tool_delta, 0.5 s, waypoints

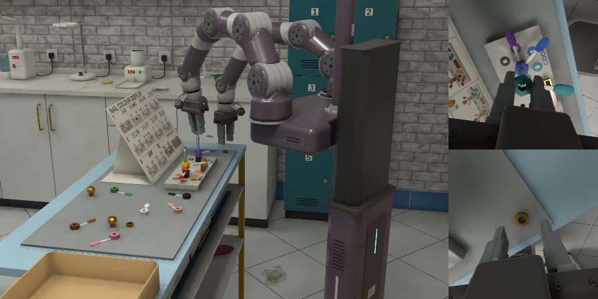R 1 636 2091, -1 100 1, 61 0 79, 44. L -100 545 1920, 12 99 13, 75 0 -66, 23. Base. Camera 698, 0 31 95, 100 1 0

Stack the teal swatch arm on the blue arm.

R500500499 L491499548501500500494 B500500500
